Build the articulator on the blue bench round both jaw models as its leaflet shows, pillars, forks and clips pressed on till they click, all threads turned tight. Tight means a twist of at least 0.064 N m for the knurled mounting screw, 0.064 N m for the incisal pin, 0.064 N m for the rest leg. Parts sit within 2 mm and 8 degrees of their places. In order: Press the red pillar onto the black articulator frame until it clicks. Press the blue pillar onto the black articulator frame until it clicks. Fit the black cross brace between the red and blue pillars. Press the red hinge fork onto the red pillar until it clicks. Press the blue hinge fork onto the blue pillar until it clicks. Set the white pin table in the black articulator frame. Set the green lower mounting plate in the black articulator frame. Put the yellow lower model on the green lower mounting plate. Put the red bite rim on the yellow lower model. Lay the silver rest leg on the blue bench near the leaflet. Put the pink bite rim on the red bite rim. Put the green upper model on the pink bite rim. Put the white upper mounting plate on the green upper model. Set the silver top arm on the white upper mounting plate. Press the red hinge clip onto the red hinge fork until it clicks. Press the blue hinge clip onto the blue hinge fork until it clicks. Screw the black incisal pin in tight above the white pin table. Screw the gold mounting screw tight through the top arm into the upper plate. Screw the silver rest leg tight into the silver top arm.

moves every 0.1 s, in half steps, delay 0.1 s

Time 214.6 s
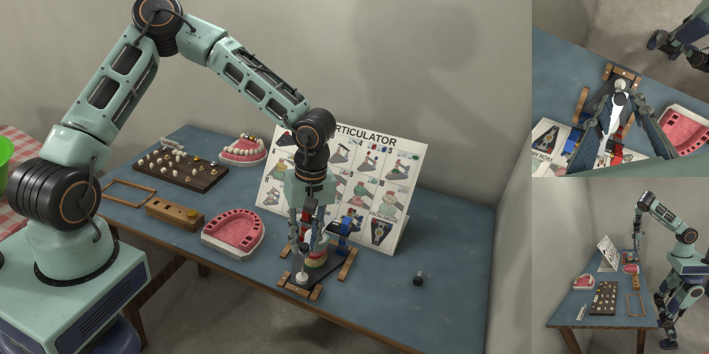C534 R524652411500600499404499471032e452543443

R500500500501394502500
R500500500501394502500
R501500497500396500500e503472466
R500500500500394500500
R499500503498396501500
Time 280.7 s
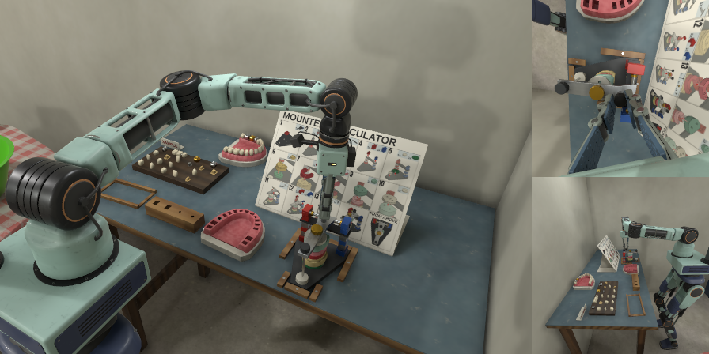C534 R538647436499600500511500599021e455586461

R500500500500500500511
hold
hold
hold
R500500500500474500500e498504501
R500500500500428500500
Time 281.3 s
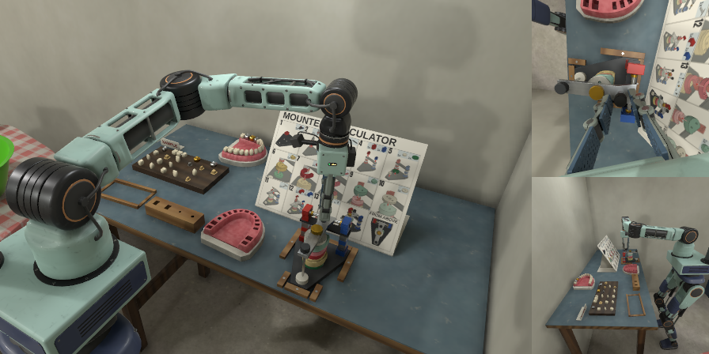C534 R538647436499600500511500599032e455586461

R500500500500398500500e496492501
R501500502500386500500e496494501
R500500500498386501500e496494501
R498500501499386503500
R499500503499388503500e499488498
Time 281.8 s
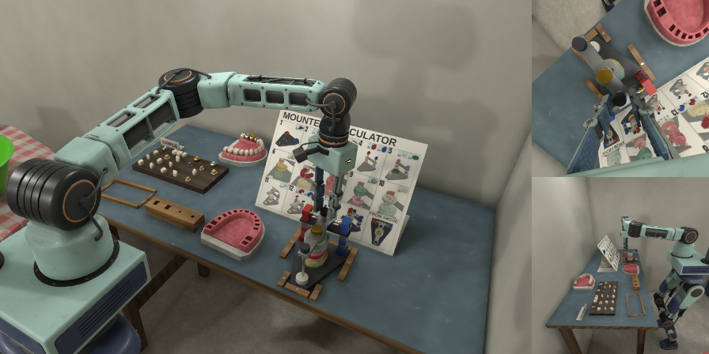C534 R538647436499600500428500569032e454584461

R501500502500384500500e496490501
R500500500500384500500e496490501
R500500500499386503500e499488498
R500500500498388501500e499488498
R500500500500384500500
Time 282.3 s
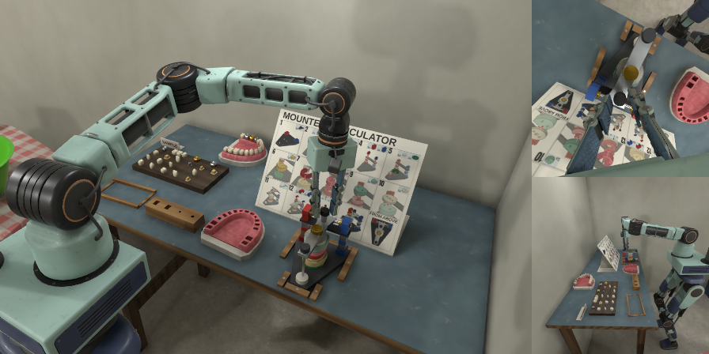C534 R538647436499600499405499470032e454581461

R499500498500384500500e496482498
R500500500498384501500e499488498
R500500500498386501500e496484498
R500500500498384501500e499482496
R500500500498384501500
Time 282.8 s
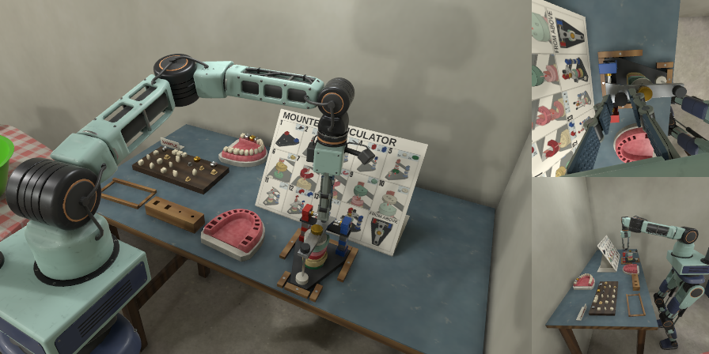C534 R538647436501600499483499401032e452576460

R500500500498386501500e503480493
R500500500499386503500e501484494
R502500499500384500500
R500500500500384500500e499474491
R500498500498384501500
